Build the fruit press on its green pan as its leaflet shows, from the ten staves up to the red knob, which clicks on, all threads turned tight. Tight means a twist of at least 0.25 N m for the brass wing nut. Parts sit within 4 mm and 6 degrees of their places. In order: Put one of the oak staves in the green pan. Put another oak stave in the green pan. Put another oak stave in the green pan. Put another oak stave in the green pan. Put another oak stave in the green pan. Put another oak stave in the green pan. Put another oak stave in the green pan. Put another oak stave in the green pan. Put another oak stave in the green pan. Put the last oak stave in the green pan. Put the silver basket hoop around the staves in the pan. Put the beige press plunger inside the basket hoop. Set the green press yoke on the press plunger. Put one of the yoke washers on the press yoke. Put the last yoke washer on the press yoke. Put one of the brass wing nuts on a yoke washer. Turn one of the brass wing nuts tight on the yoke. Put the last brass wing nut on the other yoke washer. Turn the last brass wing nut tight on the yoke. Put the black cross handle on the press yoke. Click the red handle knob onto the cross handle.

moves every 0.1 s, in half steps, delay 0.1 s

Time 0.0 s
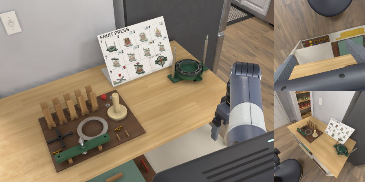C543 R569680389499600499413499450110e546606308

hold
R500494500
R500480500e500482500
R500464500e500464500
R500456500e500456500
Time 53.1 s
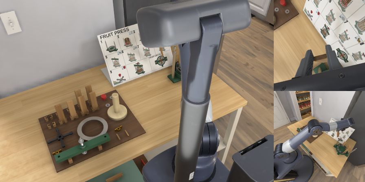C543 R522695554454588511497486599029e547635463

R606482570501606518500
R610484568501604518500
R614486566504604518500
R609494559506598518500
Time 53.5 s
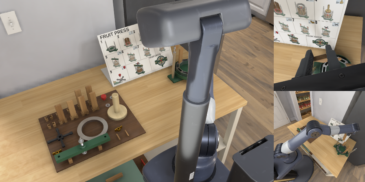C543 R545692570464582545571493570029e555632460

R581504543507572513500
R553518529507548508500
R525546514503524502500
R505570504
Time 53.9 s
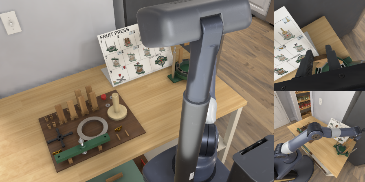C543 R564693580487577562598501520029e558634460

R498578499
R497570498
R500560497
R500550497
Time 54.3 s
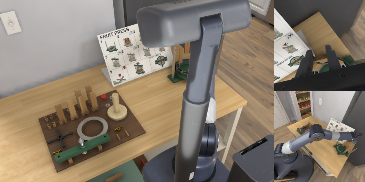C543 R565709581489577563599500517029e558638463

R500530497
hold
hold
hold
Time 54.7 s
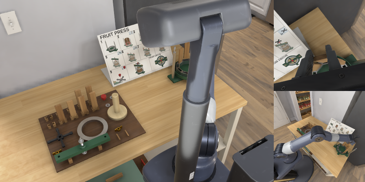C543 R565716581489577563598500517029e559641465

hold
R498496496
hold
hold
R500498497
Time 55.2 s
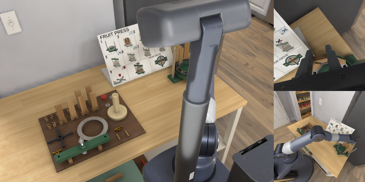C543 R565716581489577563598500517029e558640465

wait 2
R500508497
R501516496
R501518496
R500514497
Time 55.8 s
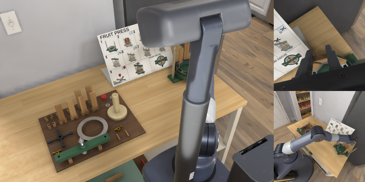C543 R565719580489577563598500517029e558641465

R500508497
R500502497
hold
hold
R501508498
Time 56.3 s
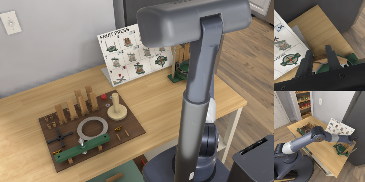C543 R565721580489577563598500517029e558642465

R501518498
R500522497
R500518497
R500512497
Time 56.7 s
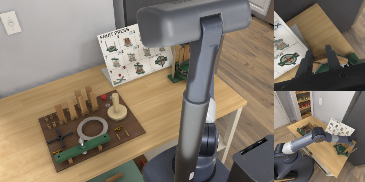C543 R565724580489577563598500517029e559643466

hold
hold
hold
R500498497499500502510
R500498497499500502503
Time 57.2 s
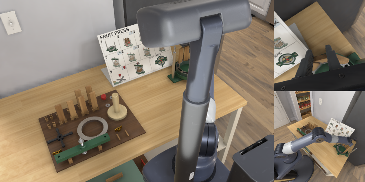C543 R565726580489577563598500517029e559644467

R500488497
R500474497
R491464493500496497500
R477462484498490493500
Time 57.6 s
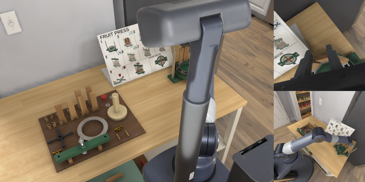C543 R565723580488577562598501517032e559643466

R452466470495480486500
R424474451493468479500
R403480439492458474500
R395486436492452471500
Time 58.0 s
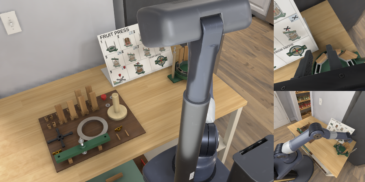C543 R554717574487580558594492532032e554635462

R395492433491450470500
R395496433491450473500
R396498432494448472500
R400502433495446474500
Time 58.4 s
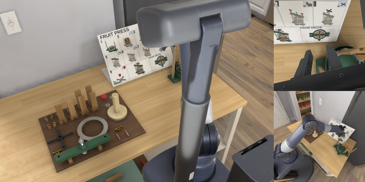C543 R531715560485587548572476565032e543626455

R400504433495446474500
R400506433497444472500
R397506430498442473500
R397508430498442473500
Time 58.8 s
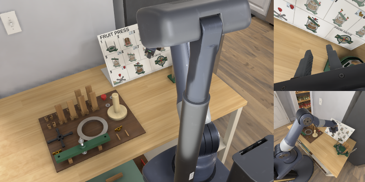C543 R508716545486591539532467589032e532620449

R402508431497442475500
R402508431497442478500
R399508431497440478500
R399508431496440479500
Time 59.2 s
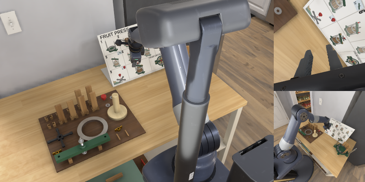C543 R486718530488594532484466593032e522619443

R400506433495442481500
R402506431495442484500
R399506431494440485500
R399504431494440485500
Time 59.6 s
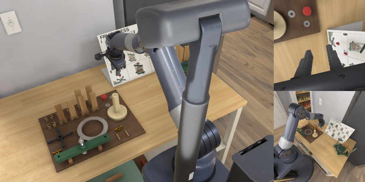C543 R463720515490597524440475576032e511620439

R400504433494440485500
R400504433494440488500
R402506431493440489500
R402506431493438489500
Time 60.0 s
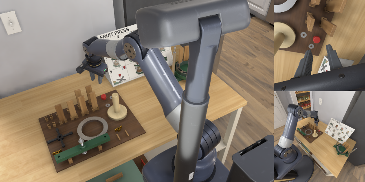C543 R441721500492599515410486541032e499625435

R403504432493440489500
R402504431493438489500
R403504432492438491500
R406506435492440491500
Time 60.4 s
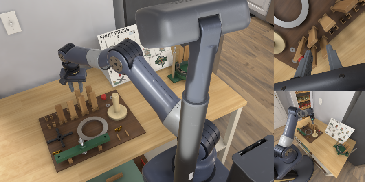C543 R418723485496600507400496495032e485635432

R417504443495448494500
R439502458495462496500
R467500474496476499500
R487500490
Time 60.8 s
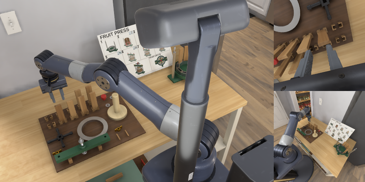C543 R400724472500600501410500457032e473651429

R500498497500498500500
hold
R503498500
hold
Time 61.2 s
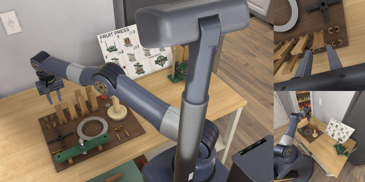C543 R398724471500600500412500453032e472654429

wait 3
R506498499
hold
R504498501
hold
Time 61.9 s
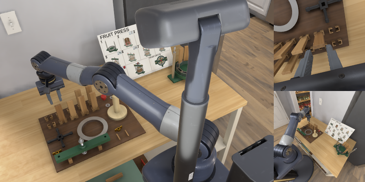C543 R399724471500600500412500453032e472653429

hold
R504520498500500500511
R504542498500502500500
R503550500
R503542500
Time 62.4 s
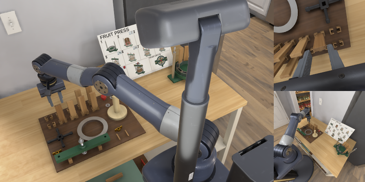C543 R399729471500600500411500454040e471655429

R501524498
hold
hold
R503498500
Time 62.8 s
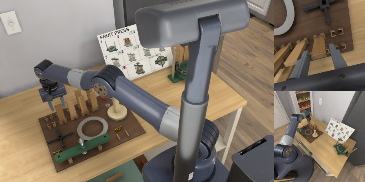C543 R399735471500600500411500454043e471657430

R503498500500500500475
hold
hold
hold
R503494500
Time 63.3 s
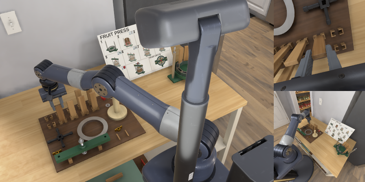C543 R399735471500600500411500454029e471657430

R503474500
R506452499499500502500
R520438498495506504500
R538434497491514505500
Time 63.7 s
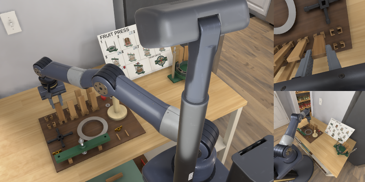C543 R399730471500600500411500454029e471655429

R567434499485526509500
R593438501480534510500
R610448512481538511500
R614458523485538509500
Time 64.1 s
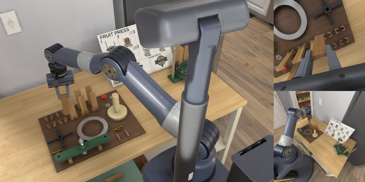C543 R412716472493599490405490471029e484635430

R613466534492536504500
R610472545496532499500
R611476553501530496500
R610480558503528492500
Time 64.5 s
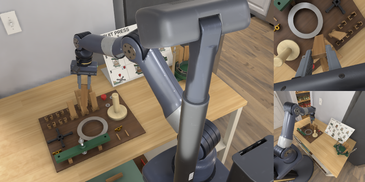C543 R436709479485598486401485499029e501620431

R609482562506526489500
R611484566507526488500
R612486564507524485500
R610486563508522483500
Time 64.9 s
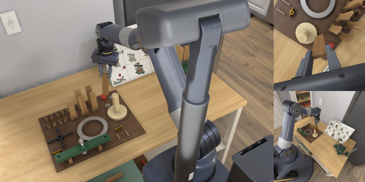C543 R460705493489599492402491519029e513614433

R612484562508522483500
R611484559508524483500
R614486556508524483500
R616486553508524483500
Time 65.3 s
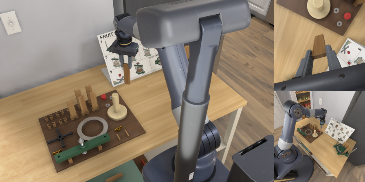C543 R484702507501600498407501536029e521613436

R614486549507524485500
R617486548504526485500
R616486547505526486500
R617488548504528488500
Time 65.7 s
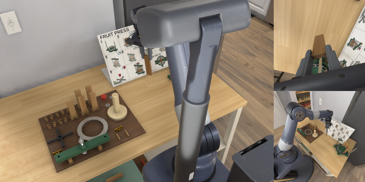C543 R510699518512599501416509553029e528614440

R613490550505528491500
R609496555502528494500
R602502561503530500500
R594512571502532507500
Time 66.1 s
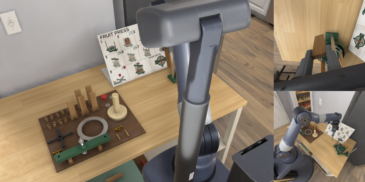C543 R535697530519598500430513570029e536619448

R575526579503530515500
R557544580505526519500
R537564567505522519500
R519574548505516516500
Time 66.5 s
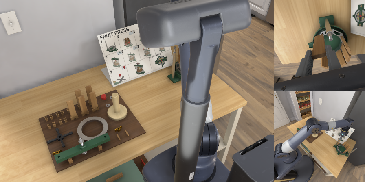C543 R552704547509600498447506585029e546636463

R508570526
R503554510503502502500
R499528502
R498508499
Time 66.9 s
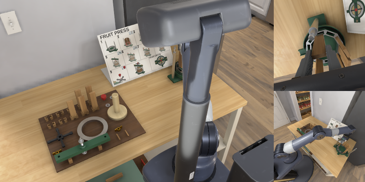C543 R555719554501600500454500589029e550648470

hold
hold
hold
hold
R498496496
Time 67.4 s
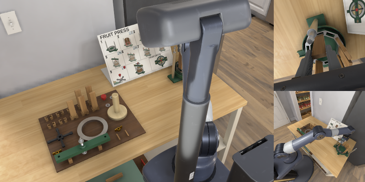C543 R554720554501600500454500589029e550648470

hold
R497498498
hold
hold
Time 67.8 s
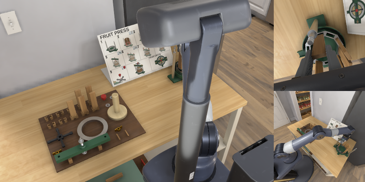C543 R554720554501600500454500589029e550648470

hold
R500506497
R500516497
R500518497
R500514497
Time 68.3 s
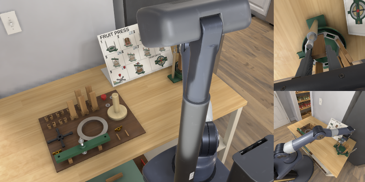C543 R554723554501600500454500589029e549648470

R500516497
R500520497
R498524499
R500522497
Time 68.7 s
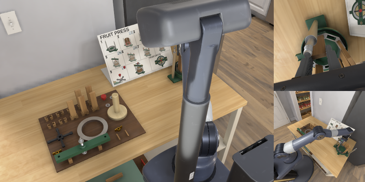C543 R554727554501600501454500589029e549649470

R500512497
hold
hold
R500498497502500501514
hold
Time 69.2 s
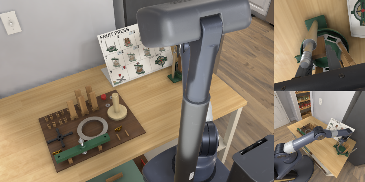C543 R554730554501600501454500589029e549651471

hold
hold
R501484498
R501462498
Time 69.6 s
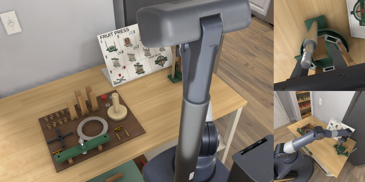C543 R554730554501600501454499589043e549650470

R491454493500498500500
R474468482497496500500
R447482471497490500500
R418494456496484499500
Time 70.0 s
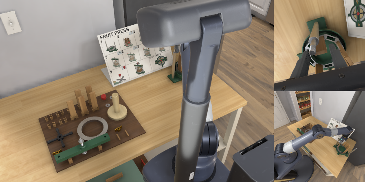C543 R551722553501600501452500588043e548646469

R398496446496480499500
R392500444497476500500
R389502444499470502500
R387502447499466502500
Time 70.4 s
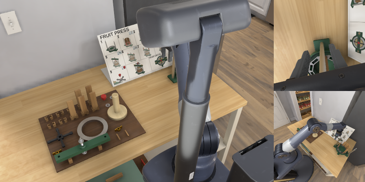C543 R530722542501600498440502580043e538636462

R387502450500464500500
R387502453502460501500
R387500453502456501500
R386498454502454501500
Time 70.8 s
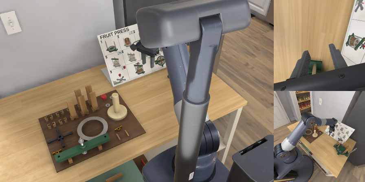C543 R505723531501600499420502560043e526630456

R385500456500454503500
R386502454500456503500
R389500454502458501500
R384500453500458500500
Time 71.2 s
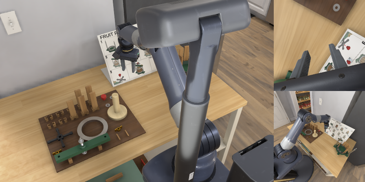C543 R479723522501600500404501529043e514630451

R384500453499460502500
R386500454499460502500
R389500454499458502500
R386500454500458500500
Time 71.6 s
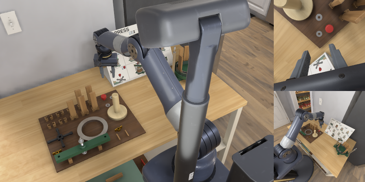C543 R454723511501600500400501497043e501634447

R388500456502458501500
R390500455500460503500
R407500460499466502500
R428500469500472500500
